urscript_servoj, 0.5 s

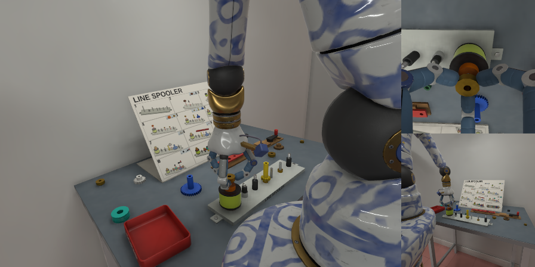R joints -16 17 -52 144 28 25 -96, 293 -154 884, 2 -5 -100, 81 59 -1, 23, tips 0 -21 131, 17 10 132, -16 9 132. Torso joints 530. Base. Camera 131 288 1185, 43 -83 -35, -90 -43 -8
servoj([-0.2787, 0.3022, -0.8994, 2.5148, 0.4959, 0.4429, -1.6770])
rq_move(213)
set_thumb([0.000, -0.021, 0.131])
set_index([0.017, 0.010, 0.132])
set_middle([-0.016, 0.009, 0.132])
set_torso([0.530])
set_base([0.000, 0.000, 0.0000])

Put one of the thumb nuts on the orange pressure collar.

servoj([-0.2565, 0.3129, -0.8761, 2.5154, 0.5181, 0.4326, -1.6967])
rq_move(241)
set_thumb([0.000, -0.019, 0.131])
set_index([0.013, 0.008, 0.130])
set_middle([-0.013, 0.008, 0.131])
